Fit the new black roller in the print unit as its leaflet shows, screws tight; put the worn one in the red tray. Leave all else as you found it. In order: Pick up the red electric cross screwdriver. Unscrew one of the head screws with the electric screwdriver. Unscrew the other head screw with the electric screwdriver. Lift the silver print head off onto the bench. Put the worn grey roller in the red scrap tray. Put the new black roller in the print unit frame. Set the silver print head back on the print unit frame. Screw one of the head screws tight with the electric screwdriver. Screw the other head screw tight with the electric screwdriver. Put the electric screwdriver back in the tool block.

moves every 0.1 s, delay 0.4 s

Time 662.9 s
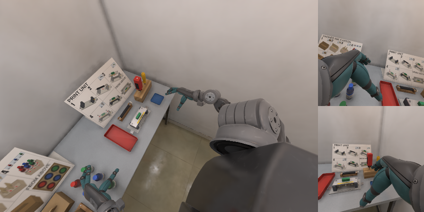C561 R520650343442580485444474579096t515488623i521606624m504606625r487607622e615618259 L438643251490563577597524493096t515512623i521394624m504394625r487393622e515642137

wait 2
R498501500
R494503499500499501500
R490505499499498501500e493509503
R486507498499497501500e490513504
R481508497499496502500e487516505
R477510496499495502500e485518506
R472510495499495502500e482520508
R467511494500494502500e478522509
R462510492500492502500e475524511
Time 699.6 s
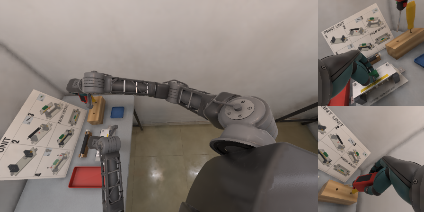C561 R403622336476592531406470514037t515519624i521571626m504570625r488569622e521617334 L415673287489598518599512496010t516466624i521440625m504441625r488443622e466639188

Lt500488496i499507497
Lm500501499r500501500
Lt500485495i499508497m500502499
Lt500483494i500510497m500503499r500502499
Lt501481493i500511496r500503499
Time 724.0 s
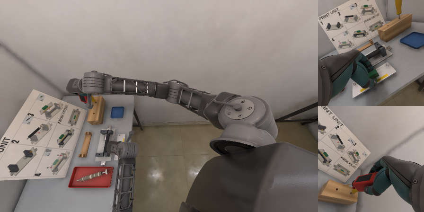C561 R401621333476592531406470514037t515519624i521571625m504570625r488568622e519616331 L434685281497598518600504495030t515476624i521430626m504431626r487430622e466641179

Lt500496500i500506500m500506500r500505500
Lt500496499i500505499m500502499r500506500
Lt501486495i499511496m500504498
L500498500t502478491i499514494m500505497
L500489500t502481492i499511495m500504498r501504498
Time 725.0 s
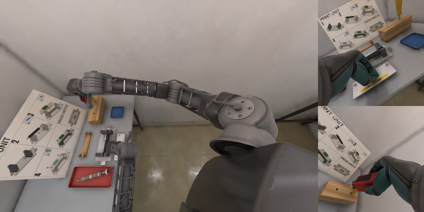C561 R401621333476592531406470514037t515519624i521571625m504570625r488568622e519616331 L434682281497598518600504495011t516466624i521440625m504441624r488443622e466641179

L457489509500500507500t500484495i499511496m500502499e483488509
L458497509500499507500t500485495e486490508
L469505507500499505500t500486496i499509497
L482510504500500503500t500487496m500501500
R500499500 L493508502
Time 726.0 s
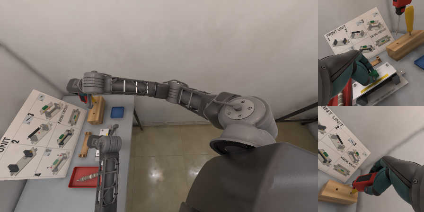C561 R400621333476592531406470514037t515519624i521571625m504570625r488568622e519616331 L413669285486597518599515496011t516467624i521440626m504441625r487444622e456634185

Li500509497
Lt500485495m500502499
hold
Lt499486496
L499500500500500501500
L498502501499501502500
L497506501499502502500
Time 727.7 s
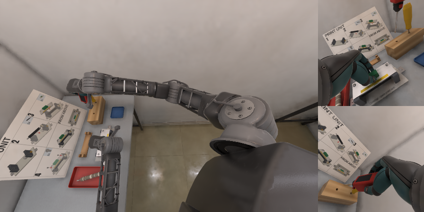C561 R401621333476592531406470514037t515519624i521571625m504570625r488568622e519616331 L413673285486598517599515494012t515467624i521440626m504441624r487443622e456634184

Lt499486496i499509497r501503499
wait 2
R501499497 L500501501t500493498i500504499m500501500r500501499
R501499494 Lt500500499i501500500m501500500r499500500
R501500492 L500500500t500502500i500498500m500498500r500498500
R502500493 L500498499t500504500i500496500m500495500r500496500
R502500493 L500488497t500510500i500489499m499489500r501489500
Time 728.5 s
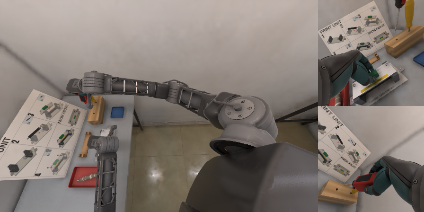C561 R403622336476592531406470514037t515519624i521571625m504570625r488568622e521617334 L414674287492598517599509494011t515467624i521440626m504441625r488443622e458635187

R502499492 L499476494501500500500t500521500i500479500m500481501r500477500
R501499492 L498466489506501501500t500525500i500475500m500476501r500472500e492499483
R501499492 L497463485511501501500i500481500m500480500e492501472
R502500490 L496467485516502501500r500488499
R503500487499499500500 L496474488518502501500
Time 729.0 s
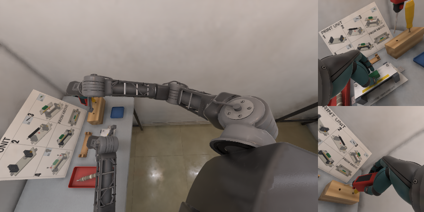C561 R401621330476592531406470514037t515519624i521571625m504570625r488568622e519617331 L412670284492598517599509494027t515475624i521432625m504433625r487436622e456634184

R506500480495498499500e501502499 L496479489519502501500
R508501471492496498500e501503498 L496479489519503501500
R509502465489495497500 L496479488519503502500
R509502463487494497500 L496480488519502502500
R509502464487493497500 L496481489519502501500
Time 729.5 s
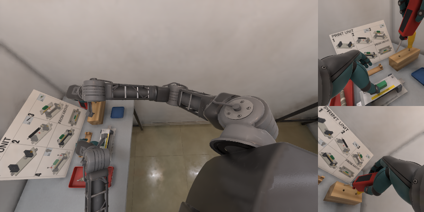C561 R405623326475592530406470514037t515519624i521571625m504570625r488568622e521619332 L413655281491591540599513493072t515497624i521409626m504410625r487409622e456637173

R509502465487493497500 L496480490519502501500
R508502468488494497500 L495480490519502501500
R506501475491496498500 L495481491518502501500e508500477
R503500486495498499500 L495486498517502501500
R501499495 L496492507514502502500
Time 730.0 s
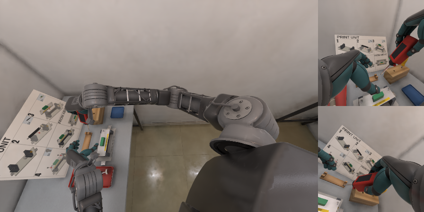C561 R408624305478597508403477509037t515519624i521571625m504570625r488568622e519621327 L409642274491572569598518494073t515497624i521409626m504410625r487409621e457637155

L497501514509501501500
L498506516
L499506511
hold
hold
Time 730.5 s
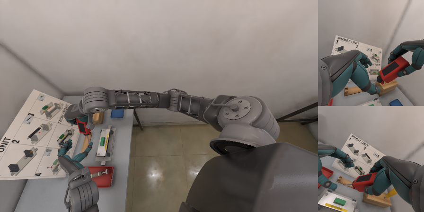C561 R412626298481598496402481507037t515519624i521571625m504570625r488568622e521625326 L409635276492550586597522496073t515497624i521409626m504410625r487409621e464640149

L500500500
hold
hold
L497506509
L495512517499501501500
L495515523
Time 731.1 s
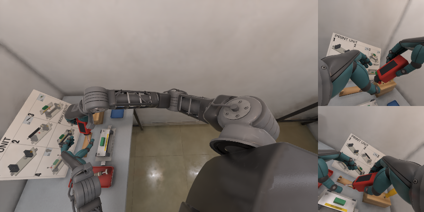C561 R412626298481598496402481507037t515519624i521571625m504570625r488568622e521625326 L409637279492548587597522496073t515497624i521409626m504410625r487409621e465641153

L497513521
L503510514
L509506506e505503504
L513504501
L513503499
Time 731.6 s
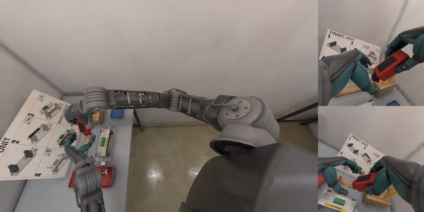C561 R412626298481598496402481507037t515519624i521571625m504570625r488568622e521625326 L407642286493549587597523495073t515497624i521409626m504410625r487409621e465642158

L509502500i499502500
L503500500i499506500
L493496497
L486491490i500503500
L489485476
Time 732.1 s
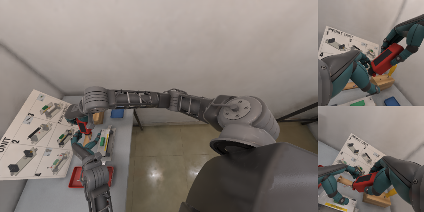C561 R413626298481598496402481507037t514519624i521571625m504570625r488568622e521625326 L412645289492549587597523496075t515497624i521405625m504410625r487409621e468644161

L498483462498500500500i500499500
L506491452495500500500e495488452
R500499498 L509502448492500501500e497484447
R499498489504500498500 L510511448489501501500
R498498477509499495500 L511516449487501501500
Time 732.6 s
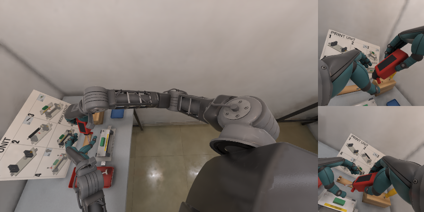C561 R412625299481598496402481507037t514519624i521571625m504570625r488568622e521625326 L409640282492549587597523495072t515497624i521411625m504410625r487409621e466642157

R497499464513499493500 L511517449487500501500
R497499457516499492500 L511517449487500502500
R498499453518498491500 L512518449487501501500e504469455
R498498454518498491500e459478480 L511518450487501501500e503464457
R498502460516499492500e465475484 L510517451487500501500e503462461
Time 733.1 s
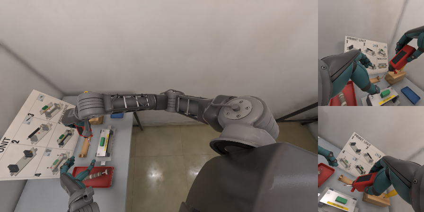C561 R410624290485599504401485504037t515519624i521571625m504570625r488568622e515623323 L411643253492564577597523491072t515497624i521410625m504410625r487409621e464633129

R500506469513499494500e474482484 L510516455488500501500e504462466
R502512481508499496500e488495489 L509513463491500501500e502468474
R503512492 L507510473493500501500
R502507500 L503505487
hold
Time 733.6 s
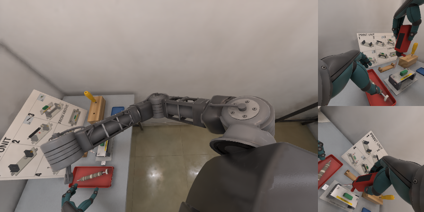C561 R412626272499594533400499500037t515519624i521571625m504570625r488568622e499615315 L420653229490579560596523485072t515497624i521410625m504410625r487409621e469618109

L500500500
hold
hold
hold
hold
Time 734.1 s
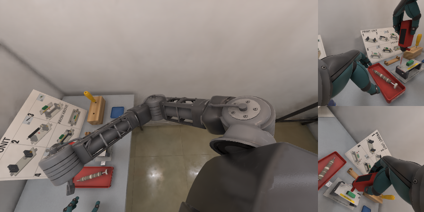C561 R410629266500593537400501499037t515519624i521571625m504570625r488568622e494613310 L420656217489584554596523484072t515497624i521410625m504410625r487409621e468607099

R500503500500500499500
R501507500501500499500
R501509500501500499500
R500507500
hold
hold
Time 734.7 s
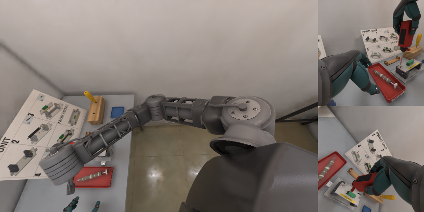C561 R413631269501593537400502500037t515519624i521571625m504570625r488568622e497615312 L422657219489584554596523484072t515497624i521410625m504410625r487409621e470608101

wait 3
R500504500
R500507500
R501508500
R502509500
Rt503530492i499487497m501491497
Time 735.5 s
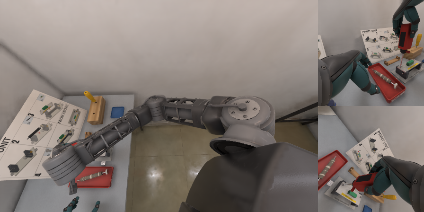C561 R413633269502592538400502500037t515519624i521571625m504570625r488568622e497616312 L422657219489584554596523484072t515497624i521410625m504410625r487409621e470608101

Rt504530491
Rt505531491
R502509500i500486497
Rt505533490
hold
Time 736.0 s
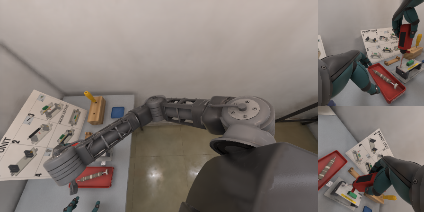C561 R412634269501592538400501499036t513519624i521570625m504570625r487569622e498616312 L422657219489584554596523484072t515497624i521410625m504410625r487409621e470608101

hold
hold
Rt505532491
R502509500
hold
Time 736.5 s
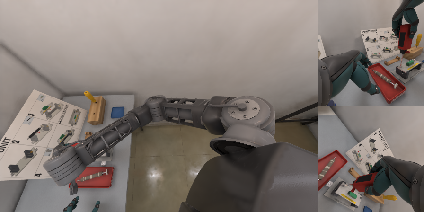C561 R412634268501592538400501499036t514519624i521571625m504570624r487569622e498616312 L422657219489584554596523484072t515497624i521410625m504410625r487409621e470608101

Rt504531491
R503509501
hold
hold
Rt505530492r500495498
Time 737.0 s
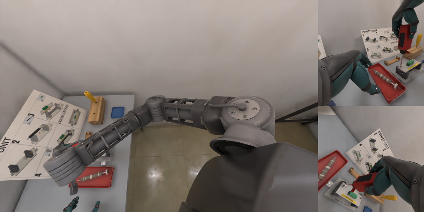C561 R412634268501592538400501499036t514519624i521571625m504570625r487569622e498616311 L422657219489584554596523484072t515497624i521410625m504410625r487409621e470608101

R502509500
hold
hold
hold
Ri499488497r501496499
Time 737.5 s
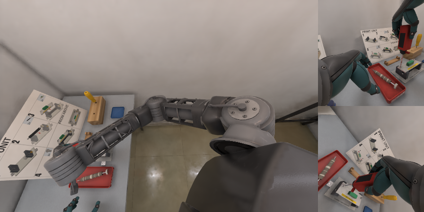C561 R412634268501592538400501499036t514519624i521571625m504570624r487568621e498616312 L422657219489584554596523484072t515497624i521410625m504410625r487409621e470608101

Rt512531491i499492498m500493498
R502506502500502499500t517531492i499496499m499494499
Rt519530493i499497500r500495499
Rt520530493
Rt520530493r500495499
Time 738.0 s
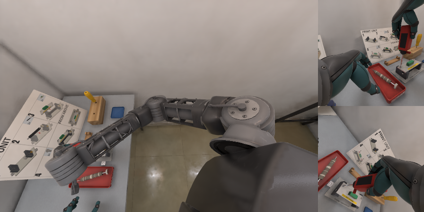C561 R412635268500592538400501498036t505517624i521566624m505569623r487570621e498616312 L422657219489584554596523484072t515497624i521410625m504410625r487409621e470608101

Rt521529492
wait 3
Rt520530492i499494498
R502505501
R502502501t518531491i499490498m499491499
R502499501t519533490i499489498
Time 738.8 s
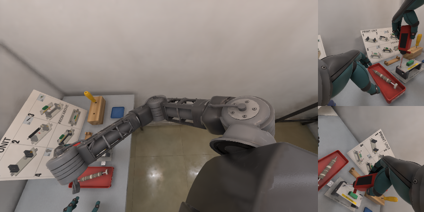C561 R412635268500592538400501497037t507518624i521568625m505570623r487571621e498616312 L422657219489584554596523484072t515497624i521410625m504410625r487409621e470608101

R501499501t519534489i499488497m499490498r500495499
Rt518533490
Rt517531490i499488497
hold
Rt516529491i499489497m499490498
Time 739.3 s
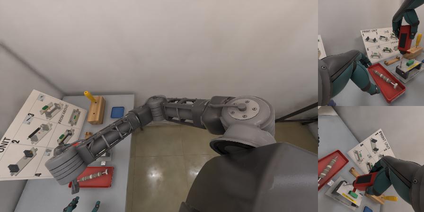C561 R413635268501592538400502498037t512519624i520570625m505572625r487571621e498616312 L422657219489584554596523484072t515497624i521410625m504410625r487409621e470608101

Rt516529492i499490498
R500500500500502500500t514525493i499492498m499492498r501496499
R502499500500496501500t512521495i499494499m499493499
R503499500500489502500t511517497i500495499m499494499r501497499
R504498499500485502500t509515497i500496499m499495499
R503498499500485502500t507512498
R502499499499490501500t504511498m500495499r500498500
Rt502509499r500499500
R499499499500500501500t500509499i500494499m500496499
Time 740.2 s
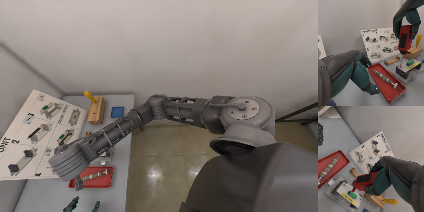C561 R413635269497592538401502489037t515519624i520571626m504572625r487570621e500616315 L422657219489584554596523484072t515497624i521410625m504410625r487409621e470608101

Rt500508499
Rt499508499i500495499
hold
Rt499508499
hold
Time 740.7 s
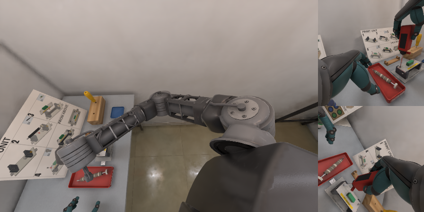C561 R412633266490593537404500474038t519519624i521572626m504571625r487568621e500616316 L420656217489584554596523484072t515497624i521410625m504410625r487409621e468607099

Rt499508499
R499500500t499508499i500496499
hold
hold
hold
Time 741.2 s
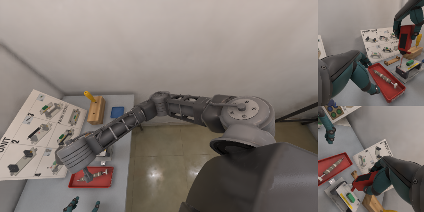C561 R412633266490592537403500474038t518519624i521572626m504571625r487569621e500615316 L420656217489584554596523484072t515497624i521410625m504410625r487409621e468607099

Rt499516497i500492499m500495499r501498500
Rt499527493i499486497m500491498r501497499
Rt501534490i499482496m500489497r501495499
R500499500t501533490i499482495
Rt501534489i500482495m501488496
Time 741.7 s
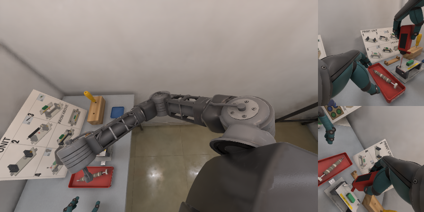C561 R414634268490592537403500474038t517519624i521572625m504571625r487569621e503617318 L422657219489584554596523484072t515497624i521410625m504410625r487409621e469608101

R499498500t501533490
R499494500t501532490i500483495m501489496
R499488501t500530491
R499478505500501500500t500528492i499485496m500490497
R499473513500503500500t500527493i499486497
R497480531500506500500t500526493i499487497m500491497e502489514
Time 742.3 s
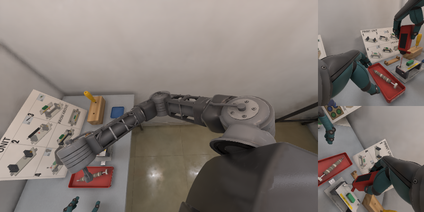C561 R411633266490592537403500474036t516520624i521571626m504571625r487569622e500616316 L420656217489584554596523484072t515497624i521410625m504410625r487409621e468607099

R495492548500510500500e510492520
R495499558500512500500t499525493r500496499e514494521
R495500557500512500500i500487497
R496504549500511500500
R498507538500508500500
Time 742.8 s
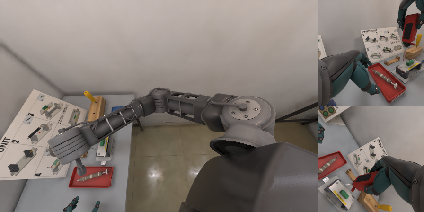C561 R413625277493593537402500480037t516520624i521571626m504571625r487568621e501613321 L422657219489584554596523484072t515497624i521410625m504410625r487409621e470608101

R501510522500505500500
R503511508
R502508500
hold
hold
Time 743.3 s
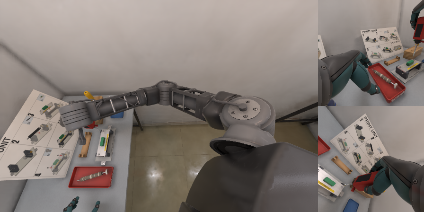C561 R411627302499593537400500498037t516520624i521571626m504571625r487568622e508611329 L422657219489584554596523484072t515497624i521410625m504410625r487409621e470608101

hold
hold
hold
hold
R499502502499503499500
R499506503498507498500t498525493r501496499
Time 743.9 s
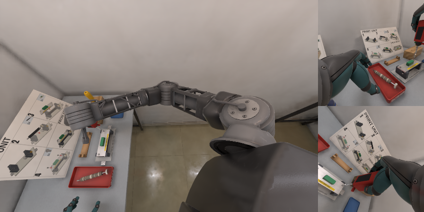C561 R412630302500593537400500499037t516520624i521571626m504571625r487568622e510613330 L422657219489584554596523484072t515497624i521410625m504410625r487409621e470608101

R499507502
R499506500
hold
hold
R501502500t500527493i499487497
hold
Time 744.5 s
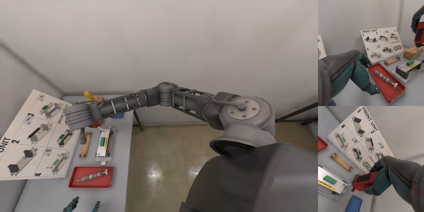C561 R412633303504593536400502505037t515519624i521571626m504571625r487568622e509613329 L422657219489584554596523484072t515497624i521410625m504410625r487409621e470608101

hold
R501497500
R500494500
R500493500
hold
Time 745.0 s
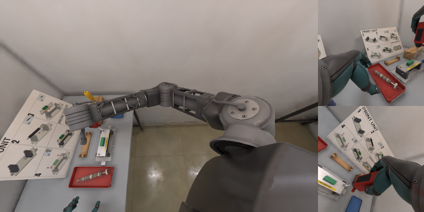C561 R412633303503593536400502505037t514519624i520571626m504571625r487569622e509613328 L422657219489584554596523484072t515497624i521410625m504410625r487409621e470608101

hold
hold
hold
hold
R499501500499502501500
